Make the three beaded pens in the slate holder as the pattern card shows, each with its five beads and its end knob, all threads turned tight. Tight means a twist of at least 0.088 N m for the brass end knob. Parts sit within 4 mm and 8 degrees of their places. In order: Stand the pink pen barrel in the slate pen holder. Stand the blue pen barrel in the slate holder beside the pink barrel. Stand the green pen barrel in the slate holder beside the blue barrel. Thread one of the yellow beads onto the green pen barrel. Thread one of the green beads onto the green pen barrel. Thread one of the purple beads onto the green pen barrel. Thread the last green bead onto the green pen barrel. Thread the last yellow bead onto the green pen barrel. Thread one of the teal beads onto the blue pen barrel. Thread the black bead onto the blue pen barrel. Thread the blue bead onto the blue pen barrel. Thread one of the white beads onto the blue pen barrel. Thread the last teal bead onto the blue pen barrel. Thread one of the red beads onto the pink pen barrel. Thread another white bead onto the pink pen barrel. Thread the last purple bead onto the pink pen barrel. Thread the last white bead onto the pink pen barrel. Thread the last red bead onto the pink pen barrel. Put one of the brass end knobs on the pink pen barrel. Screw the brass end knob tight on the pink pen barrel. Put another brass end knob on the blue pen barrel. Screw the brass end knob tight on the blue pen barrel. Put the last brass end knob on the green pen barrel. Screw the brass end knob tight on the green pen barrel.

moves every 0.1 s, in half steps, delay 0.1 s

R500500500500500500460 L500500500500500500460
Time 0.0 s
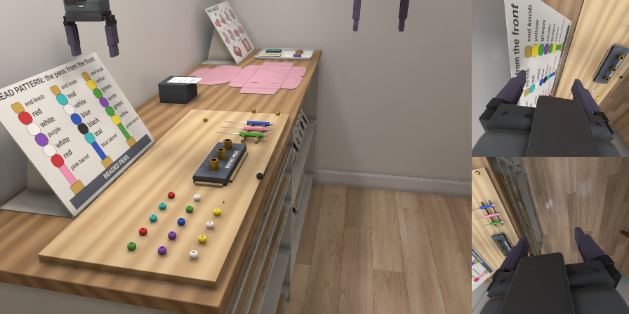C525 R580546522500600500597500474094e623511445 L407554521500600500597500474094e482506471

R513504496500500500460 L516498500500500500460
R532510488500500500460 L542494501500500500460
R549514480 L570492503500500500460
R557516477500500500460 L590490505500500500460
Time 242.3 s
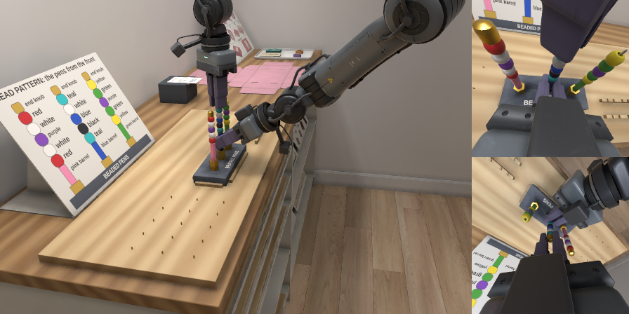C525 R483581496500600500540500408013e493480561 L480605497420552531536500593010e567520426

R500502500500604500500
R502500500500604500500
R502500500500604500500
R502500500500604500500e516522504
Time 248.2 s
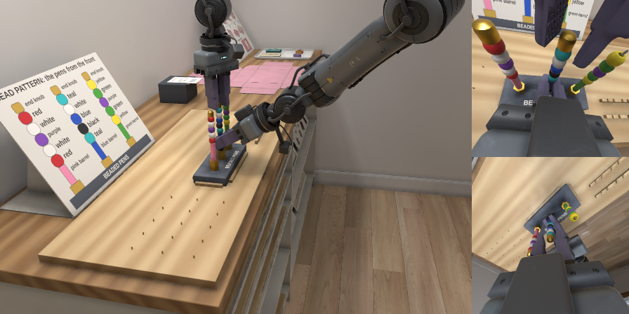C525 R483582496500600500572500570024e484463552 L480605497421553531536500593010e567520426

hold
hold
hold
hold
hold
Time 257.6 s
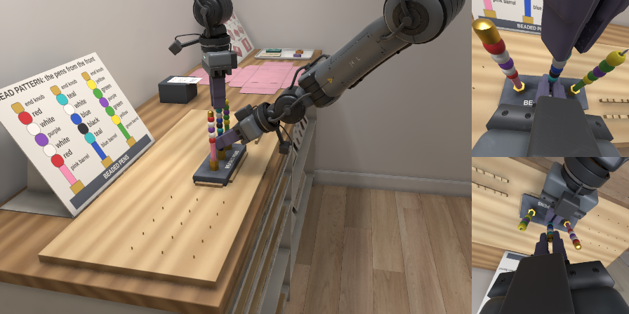C525 R482582496500600500505500400013e496484563 L480605497421552531536500593010e567520426

R502502500500604500500
R500502500500604500500e516522502
R500502500500604500500e504506501
R500502500500602500500e498498498
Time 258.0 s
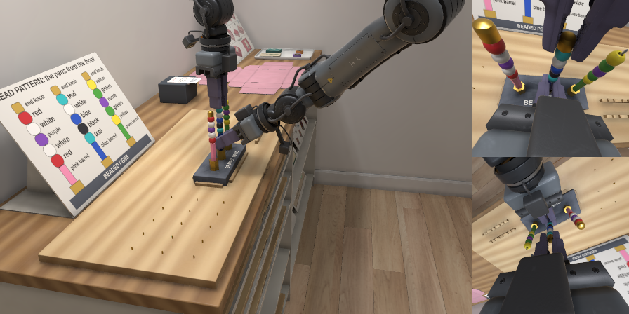C525 R483582496499600500431500427013e499488563 L480605497421552531536500593010e567520426

R500502500500602500500e500500498
R500502500500604500500e502502500
R500502500500604500500e502504500
R500502500500604500500e498498500
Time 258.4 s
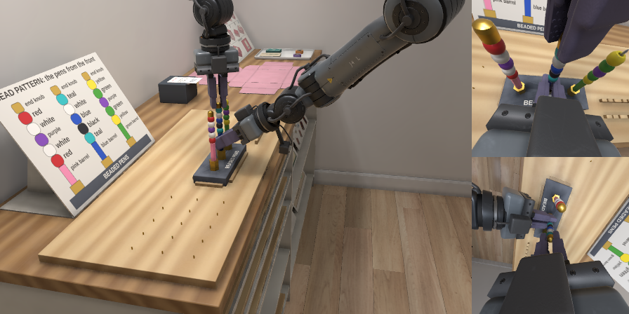C525 R482582496500600500400500499013e499489563 L480605497421553531536500593010e567520426

R500502500500604500500e500500500
R500502500500604500500e498498500
R500502500500604500500e496496499
R500500500500604500500e500500500
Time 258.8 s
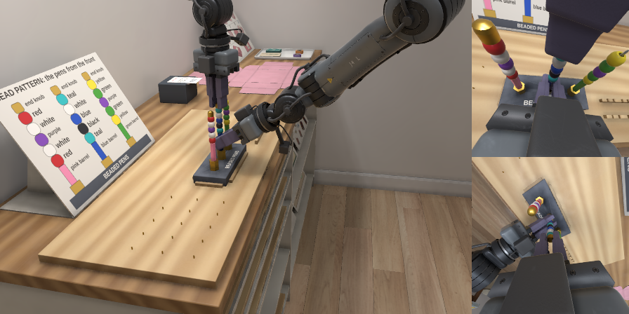C525 R483582496500600500430500571013e499488563 L480605497421553531536500593010e567520426

R500500500500604500500
R500500500500604500500e518522502
R500502500500590502500
R500502500500550500500
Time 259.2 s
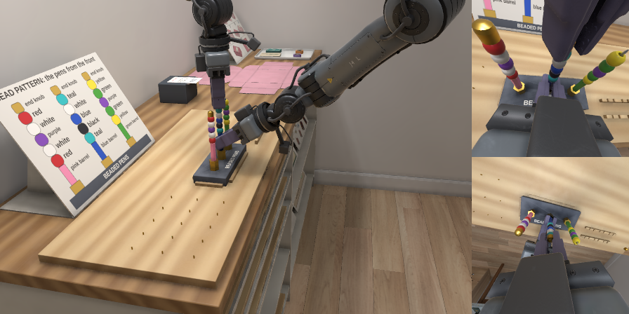C525 R483582496500600500501500600013e502492563 L480605497421553531536500593010e567520426

hold
hold
R500500500500500500511
hold
hold
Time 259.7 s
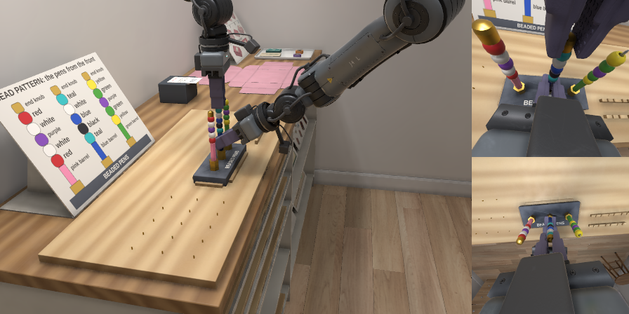C525 R483582496500600500515500599013e502493563 L480605497421553531536500593010e567520426

hold
hold
hold
R502500500500498500500
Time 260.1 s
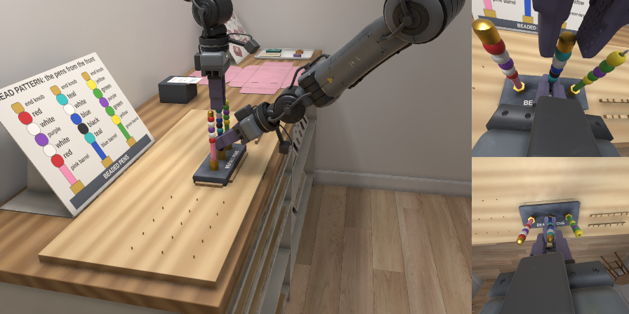C525 R482582496500600500515500599024e502493563 L480605497421553531536500593010e567520426

R502500500500468500500
R500500500500424500500
R498500498500402500500e478472499
R498500500500398500500
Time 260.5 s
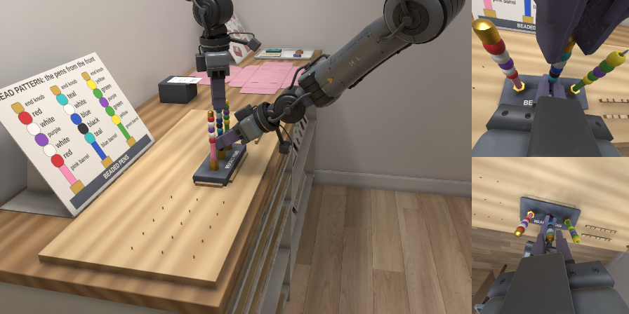C525 R483582496500600500468500595024e500489563 L480605497421553531536500593010e567520426

R500500500500396500500
R500500500500396500500e476468495
R500500500500396500500
R500498500500396500500
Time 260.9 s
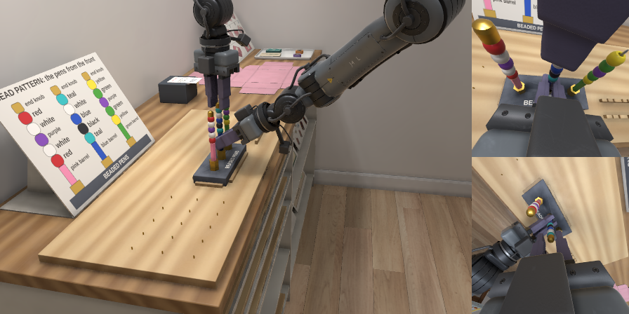C525 R482582496500600500409500542024e495482562 L480605497421553531536500593010e567520426

R502500500500398500500
R500500500500396500500e477464489
R498500500500396500500
R498500500500396500500
